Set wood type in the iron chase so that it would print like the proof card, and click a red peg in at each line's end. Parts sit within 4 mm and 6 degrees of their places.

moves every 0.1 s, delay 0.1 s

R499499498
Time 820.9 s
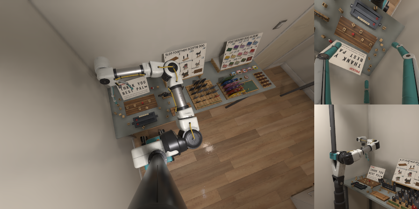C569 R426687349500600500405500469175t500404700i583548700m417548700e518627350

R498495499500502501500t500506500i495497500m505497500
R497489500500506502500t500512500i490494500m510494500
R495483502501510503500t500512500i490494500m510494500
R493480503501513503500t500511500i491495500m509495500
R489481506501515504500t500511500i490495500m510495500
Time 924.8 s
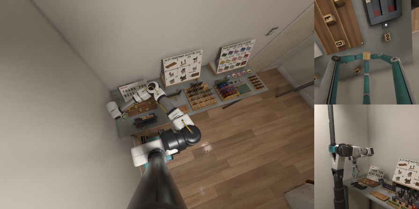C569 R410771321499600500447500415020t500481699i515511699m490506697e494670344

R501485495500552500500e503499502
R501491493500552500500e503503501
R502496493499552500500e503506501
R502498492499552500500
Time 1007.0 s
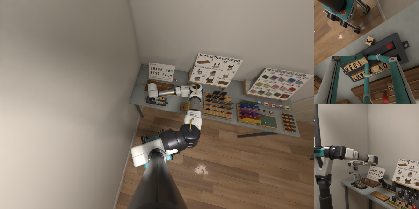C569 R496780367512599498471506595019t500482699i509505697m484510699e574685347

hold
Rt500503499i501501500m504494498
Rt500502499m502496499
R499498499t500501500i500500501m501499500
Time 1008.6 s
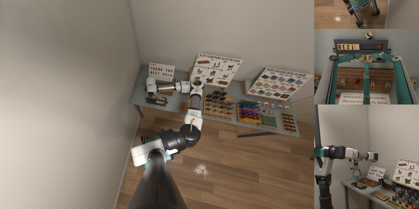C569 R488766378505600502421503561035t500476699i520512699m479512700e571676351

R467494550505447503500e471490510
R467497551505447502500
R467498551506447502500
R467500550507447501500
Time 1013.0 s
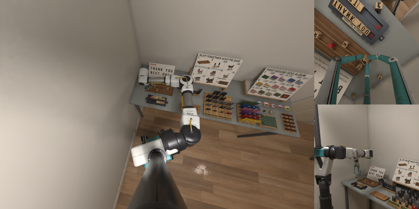C569 R474762398505600507401504509019t500483699i509506698m483511700e552670356

R526503448500553493500
R526505450501553493500
R524509452502552492500
R522515456503552491500
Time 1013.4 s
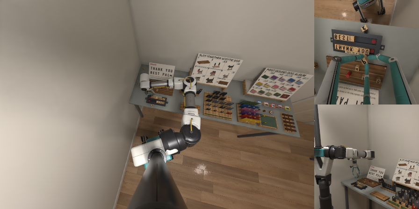C569 R483763381514599501423510563019t500483699i509506698m483511700e558672355

R518521462503546491500e505516495
R514526473504537493500e501516496
R509524483503525495500
R505516491502514497500
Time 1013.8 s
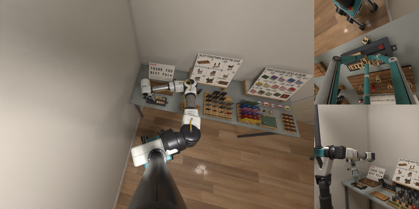C569 R490770370522597496463512592019t500483699i509506698m483511700e561677354

hold
R500501498
hold
hold
R498499498500497500500
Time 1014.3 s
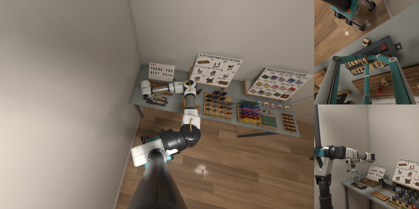C569 R491773368524597495471512595019t500483699i509506698m483511700e560679353

R497500497500494500500
R497503496
R498507497
R499509498
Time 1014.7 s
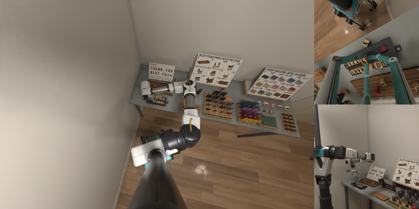C569 R490773368524597496466512593019t500483699i509506698m483511700e560680353

R500510499
R500509499
R500508498
R501507498
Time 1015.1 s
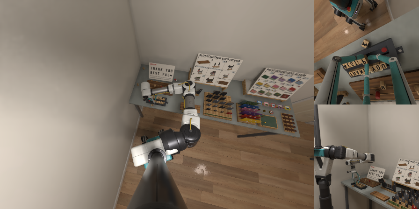C569 R490777368524597496466512593019t500483699i509506698m483511700e559681353

R502506498
R503505498m507492497
R503503497
hold
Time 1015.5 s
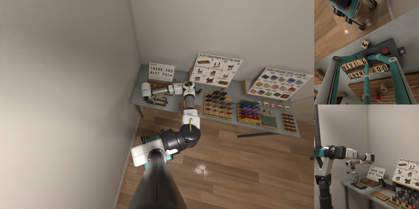C569 R491779368524597496466512593019t500483699i509506698m483511700e560682352

R501499498
hold
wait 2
Rt500502500m504496499
R498498499t500501500m500500501
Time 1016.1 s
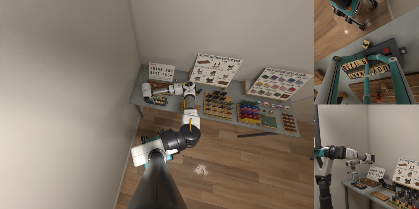C569 R492779368524597496466512593019t500483699i509506698m483511700e560683352

Rt500499500i501501500m499500500
R498495499t500498500i502501500m499500500
R497485499500500502500t500497500i503502500m498500499
R497471499501500505500t500497499i503502500m498501499
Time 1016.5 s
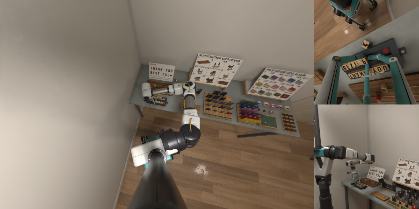C569 R491779368524597496466512593022t500482700i510506698m481512701e560683352

R498457499502500511500t500493500i510505501m494503499
R500450499503500517500i510505501m496501499e548477493
R505460498503500518500m498500500
R508474498502500516500i504502501
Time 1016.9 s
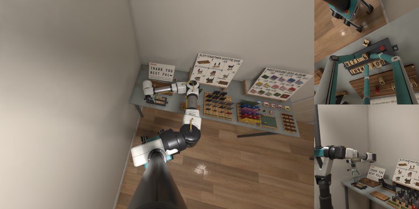C569 R490770368517599497465508593033t500476699i516510698m478514700e568678352

R507488497i502501501
hold
hold
hold
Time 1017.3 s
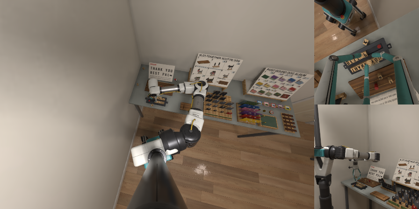C569 R491762368500600500464500593040t500474700i523513699m477513700e579675348

hold
R500499499501500500500
hold
hold
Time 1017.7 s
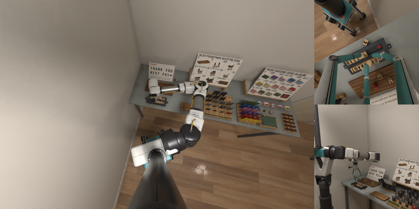C569 R491762368500600500464500593040t500474700i523513699m477513700e579675348

R499499498500500500500
B502498503
B510493510
B520484521
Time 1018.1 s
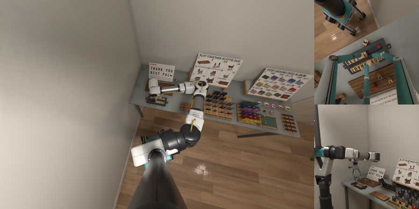C568 R491762368500600500464500593040t500474700i523513699m477513700e580675348

B530475533
B539469542
B546465549
R502499501 B550462553
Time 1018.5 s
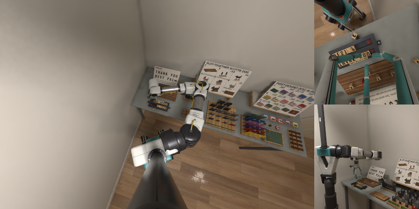C568 R493762369500600500464500593040t500474700i523513699m477513700e582675345

B551461554
B550463553
B546466549
B540471542
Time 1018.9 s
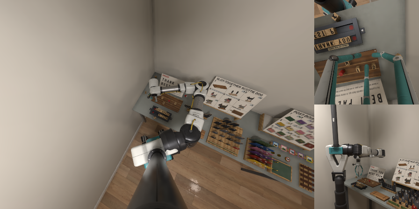C569 R491762368500600500464500593040t500474700i523513699m477513700e579675343

R496498496 B531477533
B521484523
B510492511
hold
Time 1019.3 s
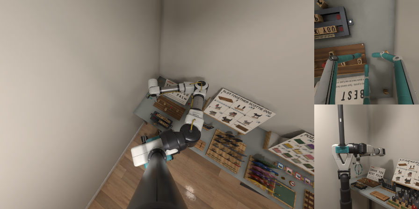C569 R489762366500600500464500593040t500474700i523513699m477513700e577675345

hold
hold
hold
hold
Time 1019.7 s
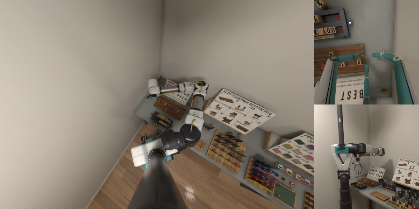C569 R490762367500600500464500593040t500474700i523513699m477513700e578675349

hold
hold
hold
hold
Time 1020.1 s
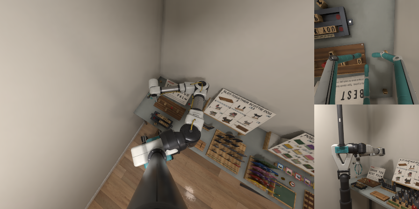C569 R491762368500600500464500593040t500474700i523513699m477513700e579675348

R498494502500509503500
R496490506500519507500
R492489515499533512500
R487491523497542515500
R483497529495548518500
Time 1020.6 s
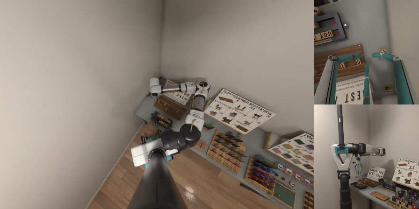C569 R490760370494600500480499598040t500474700i523513699m477513700e582675347

R482505531493549518500e512513490
R485519528492544517500e510518489
R489532523492537515500e507521489
R491541515494526511500
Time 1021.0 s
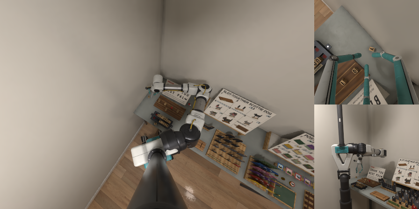C569 R483761379476597501532507594040t500474700i523513699m477513700e585679344

R493541508496517507500
R495530502
hold
R499505499
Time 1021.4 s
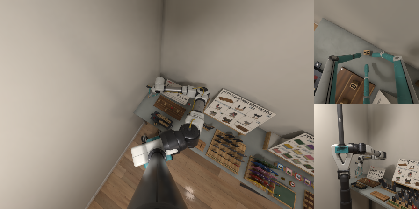C569 R480774383467594502553517583040t500474700i523513699m477513700e585687342

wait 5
R500498499
hold
hold
R497505499500499500500
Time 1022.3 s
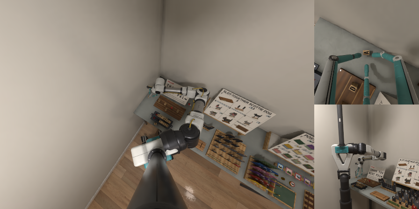C569 R480775384466594503553517583040t500474700i523513699m477513700e585687341

R494511499500497500500
R492515499
R492515499t500503500i498499500m503498500
R494512499t500508500i493496500m508496500
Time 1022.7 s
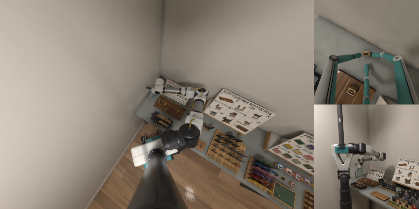C569 R479778384466594502551517584040t500474700i523513699m477513700e583689342

R496508499t500501500i498499500m502499500
R497504499t500506499i492496498m507496498
Rt500506498i492495497m507495497
Ri492496498m508495498
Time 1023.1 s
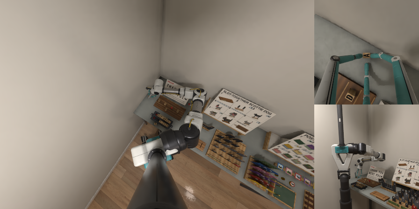C569 R477781384466594501551517584026t500480699i517510699m484510699e581691342

Ri495495499
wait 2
Ri496494498
hold
R500492498501498500500
R500480498501496499500
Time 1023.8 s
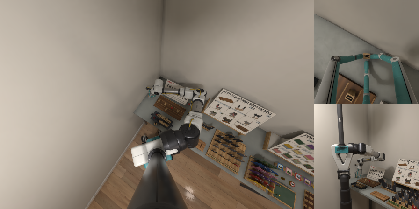C569 R477782384466594502551517584020t500481699i515511699m490506697e581691342

R502466495503487497500
R504457488506473493500e502473510
R506458478509460490500e501468512
R508463467509452488500i497493498
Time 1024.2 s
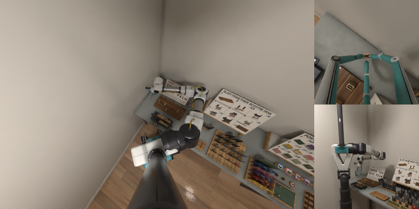C569 R478774383468595501541513590020t500481699i515511699m490506697e582687343

R509471457508448488500
R510479449506446488500
R512486444504445489500
R513491441502445489500
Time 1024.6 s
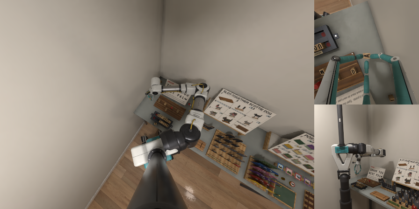C569 R483763368483599496480501598020t500481699i516510699m490506697e582678346

R515495440500445490500e494490505
R515497440498445490500e493491506
R515499440496444491500e489492507
R515500440494444492500
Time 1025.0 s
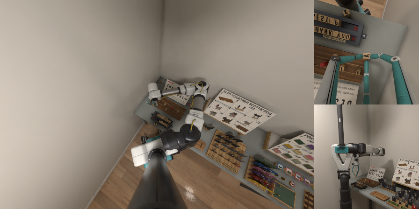C569 R488762349499600491427505569020t500481699i516510699m490506697e580675348

R514502441492445493500
R514505443490445493500
R512509446488446494500
R512515449486447494500
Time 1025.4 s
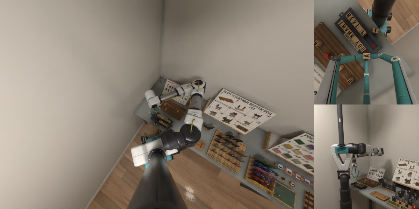C569 R494762333511599487403514521020t500481699i516510699m490506697e574675350

R510521456486452495500e474511505
R508527467487460496500
R506525478490472497500
R503517488
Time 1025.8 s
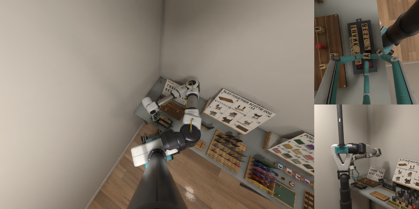C569 R499770317527595483410518460020t500481699i516510699m490506697e566678352

hold
R500502498
hold
hold
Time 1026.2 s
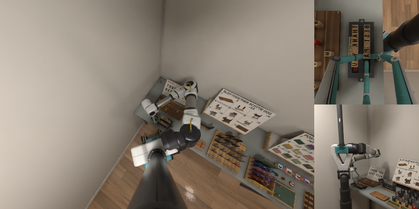C569 R500773315529594482414518452020t500481699i516510699m490506697e563681352

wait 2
R498499499
R497500499
R497504499500499500500
R498508499
R499510499
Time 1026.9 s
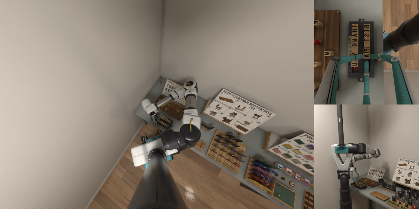C569 R499773316529594482414518452020t500481699i516510699m490506697e563681352

R500510499
R500509498
R500508499
R501507498
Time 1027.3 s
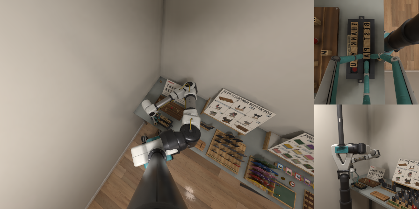C569 R499777315530594482415517451020t500481699i516510699m490506697e562683352

R502506498
R503505497
R503503497
R502501497
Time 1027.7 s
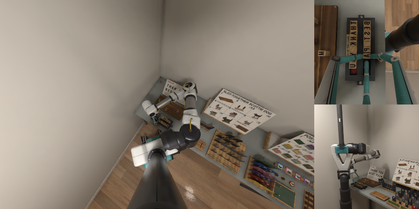C569 R500779315530594482415517451020t500481699i516510699m490506697e563684351

hold
hold
hold
R499499499t500503500i496495499
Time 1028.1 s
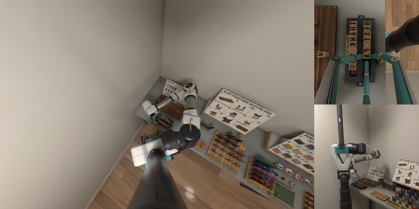C569 R500780315529594482415517451020t500481699i516510699m490506697e563684351

R499498499t500501500i499498500
R498498500t500499500i501500500
R498496500i501501500m499501500
R496486501t500498499i502501499m498501500
R494473502t500498500i502501500m497502500
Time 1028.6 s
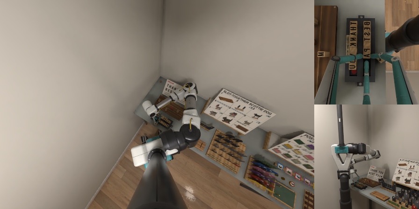C569 R500779315529594482415517451022t500480699i517511699m490506697e563684351

R492458503t500495500i504502500m493504501
R492448504m491505502
R493441504500500500500m492505502e502464509
R495438506i502500500m494503501
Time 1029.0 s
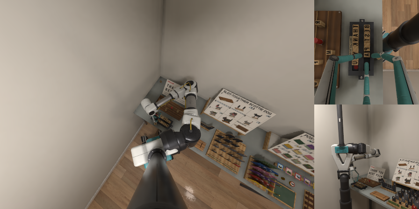C569 R498769316529594482414517451033t500475699i521513699m483510698e563679353

R497436507500499500500t500499500
R500437510500498500500m498501500
R505439514500496501500
R510442520499494502500
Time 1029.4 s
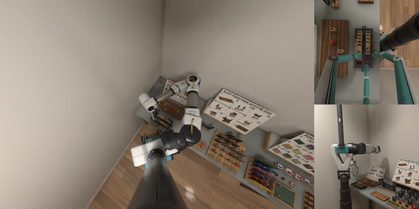C569 R497749319528594483415517451039t500474699i523513699m478513699e563666355

R515449530499490504500
R519458538499487504500
R521468546500484505500
R522477551501482506500
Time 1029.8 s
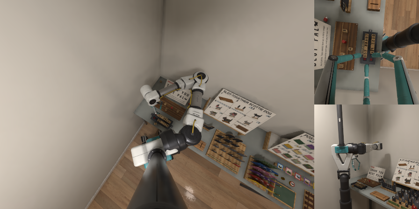C569 R501732328526595485419513443040t500474699i523513699m477513699e572656354

R522484555501480506500
R522488556501480506500e534494485
R521492557502479506500
R520494558502479506500
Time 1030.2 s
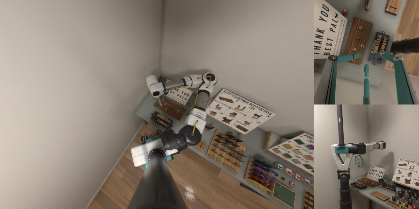C569 R508726345522597490432508427040t500474699i523513699m477513699e583653349

R519496558503478506500
R517497559503478505500
R516498559503478505500
R515499559504478504500
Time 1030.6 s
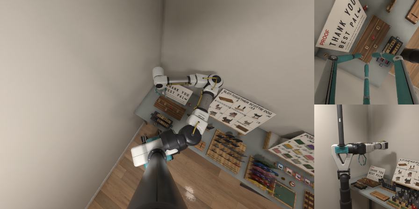C569 R514724365517599496451505413040t500474699i523513699m477513699e590653346

R514499559504477504500e510501494
R512500560505477504500e505499497
R510500560505477504500
R508502560505478504500
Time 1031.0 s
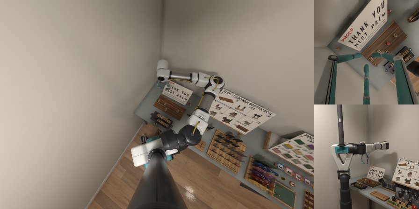C569 R518725385512599503473506404040t500474699i523513699m477513699e592653344

R506505560505478503500
R504508560505478503500
R500514558506479502500
R497519556506480502500
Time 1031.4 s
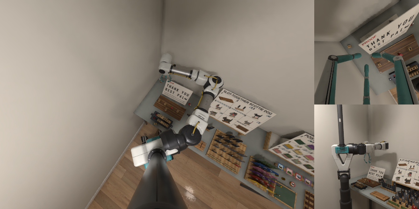C569 R520726405506599509497509400040t500474699i523513699m477513699e590654345

R491529549505483501500
R487538541505486501500e476516511
R482547531504490501500
R481553522503493501500
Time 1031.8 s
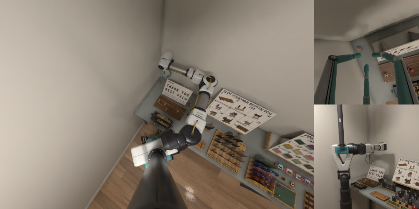C569 R518734423502599514517514402040t500474699i523513699m477513699e583658349

R481556515
R483559511502498500500
R484559508
R485558506
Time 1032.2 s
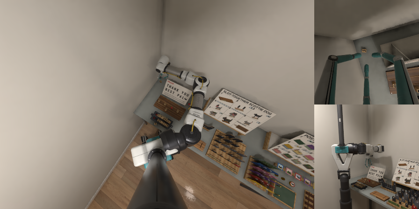C569 R512753430501599516523516404040t500474699i523513699m477513699e574666351

R487552505e476525502
R490544503e479520501
R494528502501499500500
hold
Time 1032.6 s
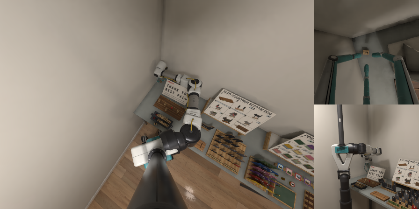C569 R509769432501599517523516404040t500474699i523513699m477513699e566675352

hold
hold
hold
R500506500500501500500
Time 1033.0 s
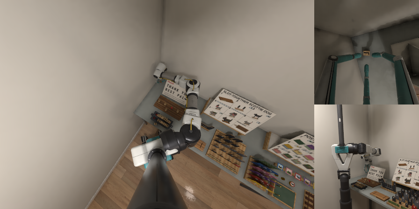C569 R508775432501599517524517404040t500474699i523513699m477513699e565676352

R500512502500502500500
R500516502
R500515502t500501500i498499500m502499500
R500512501t500507500i493497500m507496500
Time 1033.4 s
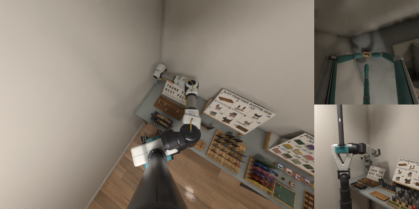C569 R508779433501599517522516404040t500474699i523513699m477513699e563678352

R500508500t500510500i490495500m510494500
R499504500t500506500i496498500m504498500
Rt500502499i496497498m505498498
Rt500502499i495495498m504498498
